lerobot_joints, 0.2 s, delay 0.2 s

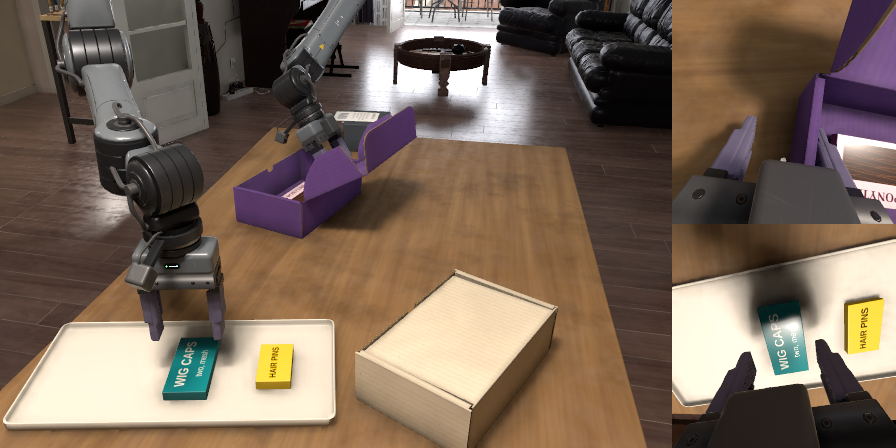R joints 10 10 35 71 -22 -84 -134, 421 -506 73, 0 0 -100, 87 49 0, 69. L joints 41 31 -129 99 36 -66 90, 299 134 37, 58 0 -82, 1 -100 0, 62. Torso joints 646. Base. Camera 902 -964 552, -43 77 -46, 87 49 -1
{"right_j1.pos": 9.7, "right_j2.pos": 9.6, "right_j3.pos": 35.0, "right_j4.pos": 71.2, "right_j5.pos": -21.8, "right_j6.pos": -84.1, "right_j7.pos": -133.9, "right_grip.pos": 74, "left_j1.pos": 41.3, "left_j2.pos": 31.2, "left_j3.pos": -128.7, "left_j4.pos": 99.0, "left_j5.pos": 36.2, "left_j6.pos": -66.1, "left_j7.pos": 90.0, "left_grip.pos": 66, "t1.pos": 645.9, "forward.pos": 0.0, "left.pos": 0.0, "turn_left.pos": 0.0}

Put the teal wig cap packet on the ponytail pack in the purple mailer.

{"right_j1.pos": 10.1, "right_j2.pos": 10.3, "right_j3.pos": 34.9, "right_j4.pos": 70.2, "right_j5.pos": -21.9, "right_j6.pos": -83.5, "right_j7.pos": -133.9, "right_grip.pos": 74, "left_j1.pos": 41.3, "left_j2.pos": 31.2, "left_j3.pos": -128.6, "left_j4.pos": 99.0, "left_j5.pos": 36.1, "left_j6.pos": -66.1, "left_j7.pos": 90.0, "left_grip.pos": 66, "t1.pos": 645.9, "forward.pos": 0.0, "left.pos": 0.0, "turn_left.pos": 0.0}
